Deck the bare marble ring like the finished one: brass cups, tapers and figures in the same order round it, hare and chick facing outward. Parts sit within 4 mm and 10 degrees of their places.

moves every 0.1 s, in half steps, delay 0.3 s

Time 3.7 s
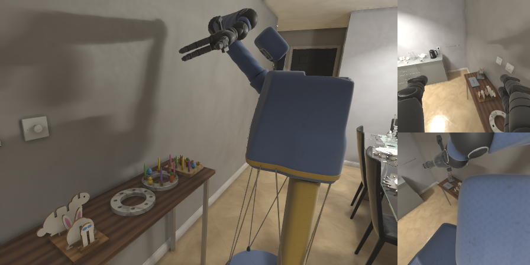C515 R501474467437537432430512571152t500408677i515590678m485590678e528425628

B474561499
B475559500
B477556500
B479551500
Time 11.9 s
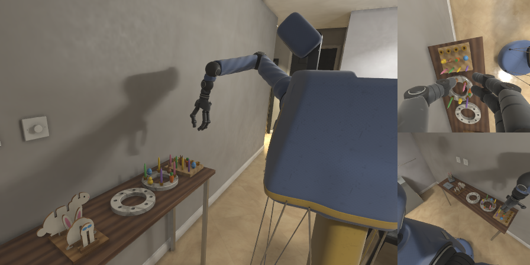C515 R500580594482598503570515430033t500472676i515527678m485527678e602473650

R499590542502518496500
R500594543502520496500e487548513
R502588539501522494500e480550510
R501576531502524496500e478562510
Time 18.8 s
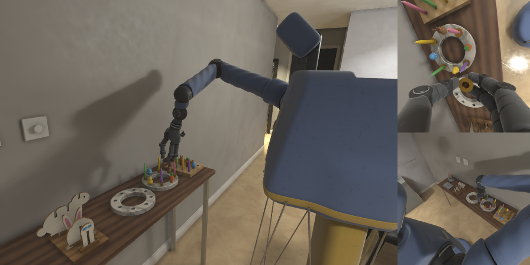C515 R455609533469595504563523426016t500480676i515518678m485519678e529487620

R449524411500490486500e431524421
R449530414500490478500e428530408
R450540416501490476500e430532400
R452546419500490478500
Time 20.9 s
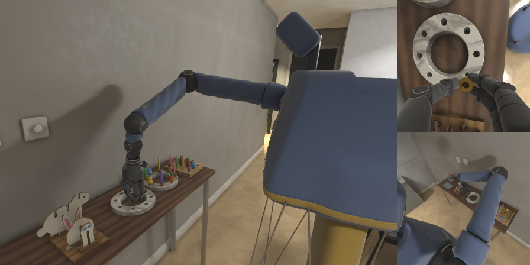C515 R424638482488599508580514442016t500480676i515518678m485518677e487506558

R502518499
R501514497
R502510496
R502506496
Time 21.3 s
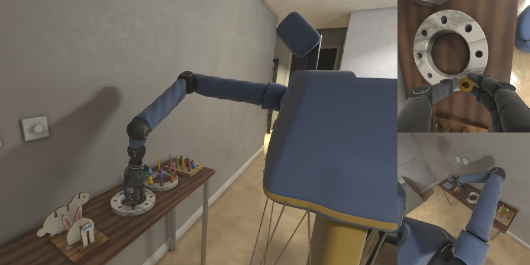C515 R424642482483598511579520442016t500480676i515518678m485518677e486508556

hold
hold
hold
R502502499
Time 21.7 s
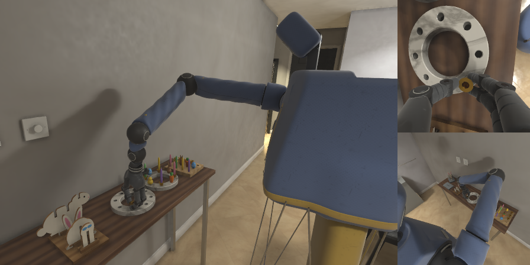C515 R424645482483598511579520442015t500480676i515518678m485518677e486511556

R502508499
R501506497
hold
hold
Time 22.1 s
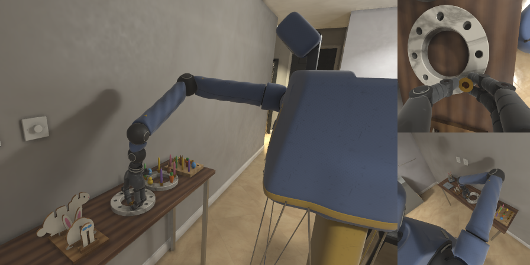C515 R424646482483598511579520442015t500480676i515518678m485518677e486511556

R502498499
hold
hold
hold
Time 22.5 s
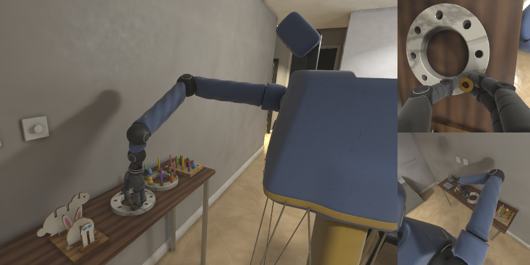C515 R424647482483598511579520442015t500480676i515518678m485518677e486512556

R502500499
hold
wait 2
Rt500501500i500499500m500498500
Rt500501500i500499500m500499500
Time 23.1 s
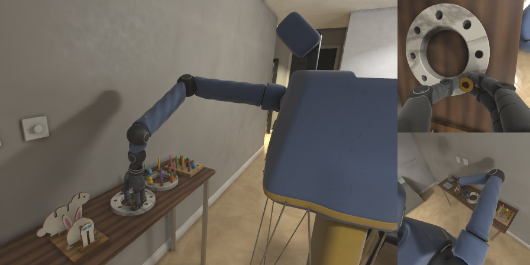C515 R424647482483598511579520442015t500480676i515518678m485518677e486512556

Rt500498500i500502500m500502500
Rt500497500i500503500m500503500
Rt500496500i500505500m500504500
Rt500492500i500510500m500509500
Rt500488500i500517500m500516500
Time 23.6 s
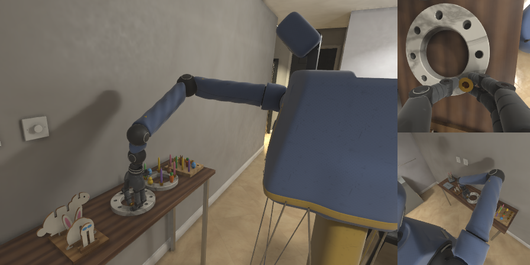C515 R424647482483598511579520442017t500479676i515518678m485519678e486512556

Ri500518500m500518500
Ri500517500m500516500
Ri500513501m500513501
R502492496m500500501
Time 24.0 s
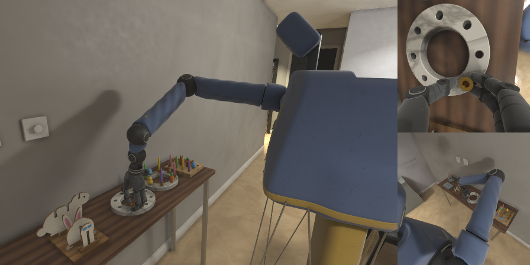C515 R424647482483598511579520442032t500471676i515526677m485526677e486512556

R502474496t500499500i500510502m500495500
R504464499i500505501m500493500e504474502
R506464506498502501500i500495500m500496500e507476514
R513464523495506503500i500492500
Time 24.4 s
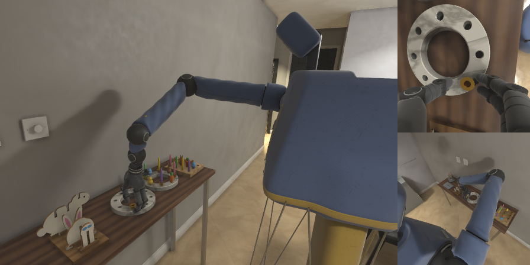C515 R424646482483598511579520442052t500465676i515538677m485541678e486511556

R525460548492508505500
R535454568489508509500
R543448580489506509500i500498500
R544448586491506508500e561466615
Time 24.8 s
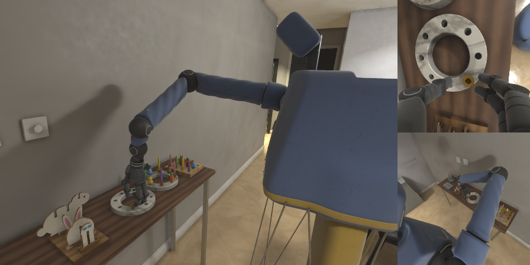C515 R426639484482598510578520440050t500464676i515539678m485535678e488506561

R544450586493506507500
R545450583494506506500
R543450584494508506500
R543452584497508507500e574472588
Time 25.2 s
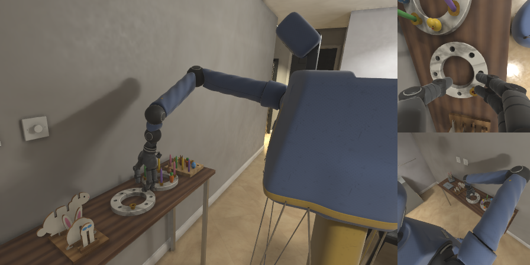C515 R434628502475597503573521435048t500464676i515535678m485535678e499498586

R544452586499508506500
R545452583499510503500
R544454586500512500500
R544458586502514499500e573480560
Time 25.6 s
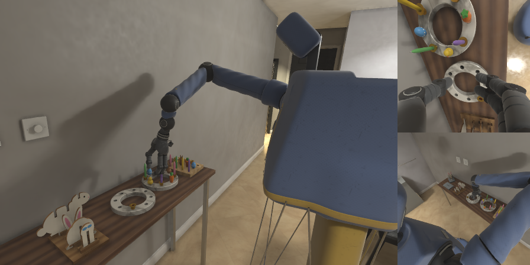C515 R443617521469595501568522430048t500464676i515535678m485535678e516492608

R544464586502518499500e570480552
R543478584502522496500e565488548
R543494584502522496500e560500544
R544506589503520498500e565510548
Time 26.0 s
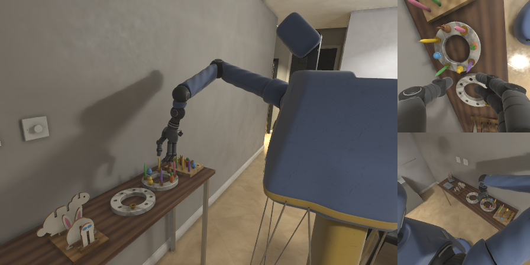C515 R453607541468595503561523424048t500464676i515535678m485535678e533487624

R545512590502516496500e570518552
R549516592498514494500e578524554
R549516592497512492500e582526552
R547516594495508489500e585530550
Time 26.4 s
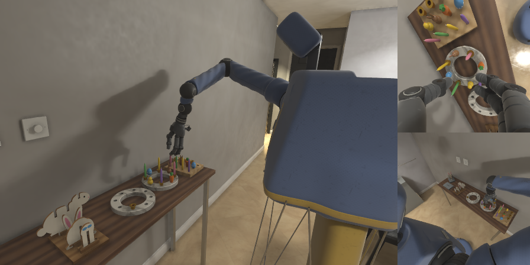C515 R463606561470595509548523416048t500464676i515535678m485535678e548485634

R544516593493506490500e587530546
R546518592492508488500e585532542
R546518592490508488500e583528536
R546520592488506489500
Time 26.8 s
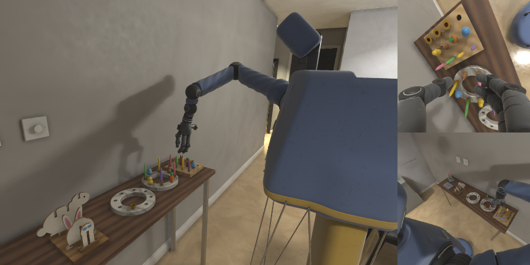C515 R474610583477597508542518411048t500464676i515535678m485535678e567491646

R545520590487508487500
R541522581486508485500
R530520564488508489500e537520512
R519520540493506493500
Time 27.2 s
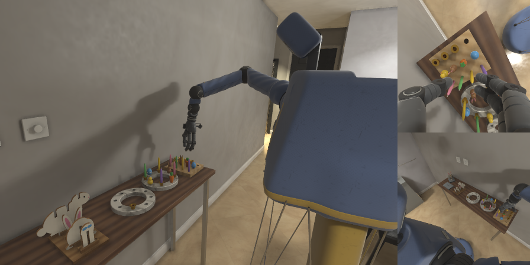C515 R484615604485599501539507408048t500464676i515535678m485535678e586497654

R508522516497504495500
R504518502
hold
hold
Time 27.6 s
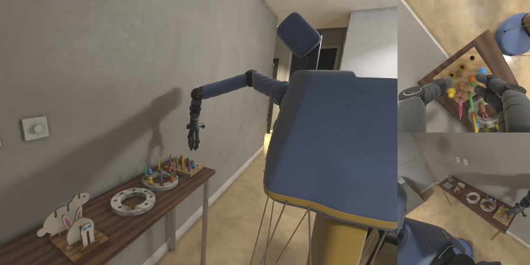C515 R491620619493599492534495406048t500464676i515535678m485535678e595502657

R501496497501500502500
hold
hold
hold
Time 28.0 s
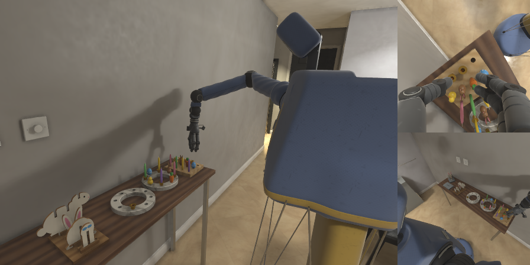C515 R491623620494599491533494406048t500464676i515535678m485535678e595503657

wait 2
R501496494
hold
R501496497
hold
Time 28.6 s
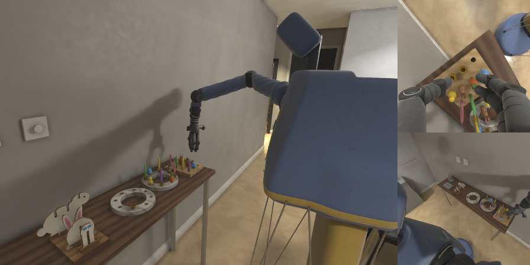C515 R491623620494599492533494406048t500464676i515535678m485535678e595503657

R501500497t500503500i500496500m500496500
R501514497t500504500i500495500
R499534496t500504500m500495500
R499558496t500504500i500495500m500496500
R501572497t500499500i500500501m500500501e481532500
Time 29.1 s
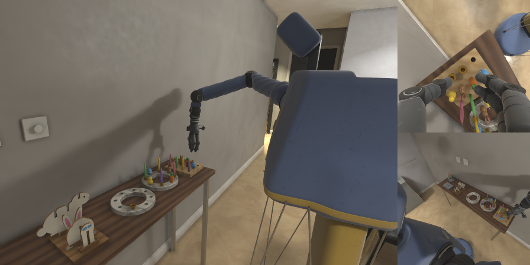C515 R491624620494599492533494406045t500465676i515533678m485533678e594503657

R502568499t500503500i500498500m500498500e483528499
R502558499i500498500m500498500e488526500
R503542498t500502500
R502526496t500501501
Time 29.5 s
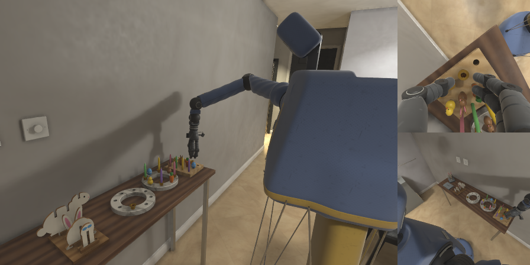C515 R491637619494599492533494406039t500468676i515529678m485530678e591508657

R502512496t500502500i500498500m500498500
Rt500499500i500499500m500499500
Rt500501500i500501500
Rt500499500i500501500
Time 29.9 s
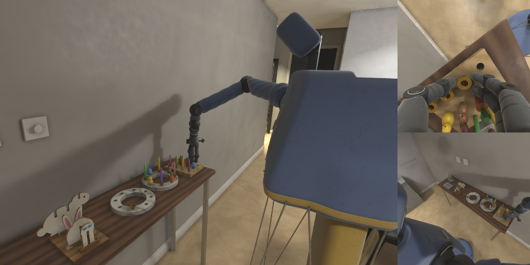C515 R491647619494599492533494406034t500471677i515527678m485528678e588512657

hold
R500498500
hold
R502496499t500501500
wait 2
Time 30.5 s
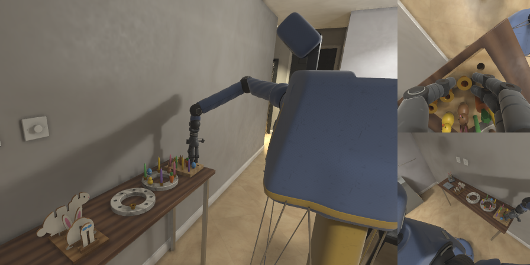C515 R491647620494599492533494406034t500471676i515527678m485527678e589513657

hold
Rt500505500i500495500m500495500
hold
Rt500505500i500495500m500495500
Rt500505500i500495500m500495500
Rt500499500i500495500m500495500
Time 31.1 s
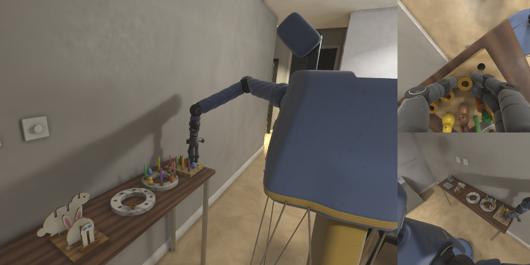C515 R491647620494599492533494406028t500474676i515525678m485525678e589513657

Rt500501499i500498499m500499499
Rt500505498i500497498m500498498
Rt500507498i500499499m500499499
R501490497i500498499m500498499
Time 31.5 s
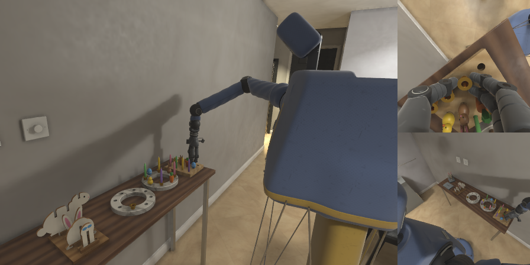C515 R491647620494599492533494406023t500476677i515521679m485521678e589513657

R501480497t500504499m500497499
R501464497i500497499m500496499
R501448497
R497432492m500498500e509472499
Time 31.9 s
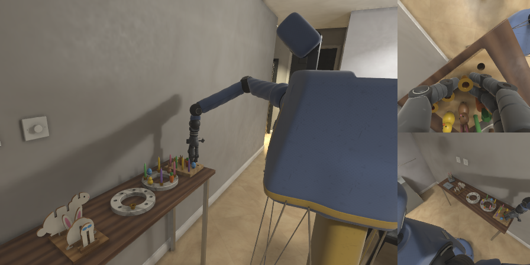C515 R491646620494599492533494406018t500480675i515521677m485520677e589512657

R491420482i500498500e496464493
R477416465503502501500t500502500
R462424446508506505500m500499500
R453434432512508507500m500498500
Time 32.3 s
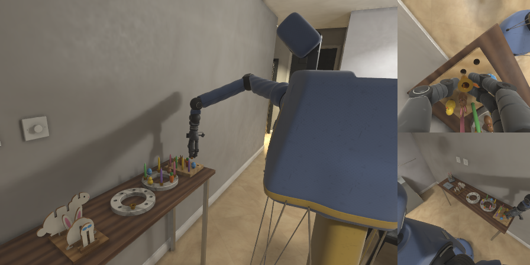C515 R490633619493599492533494406015t500481675i515519677m485518677e591508657

R448442424514508510500t500502500i500498500e443466478
R446450421514510515500m500498500e438468474
R444456417515510519500t500502499i500497499e436472472
R444466417510510520500t500503499m500497499e435478471
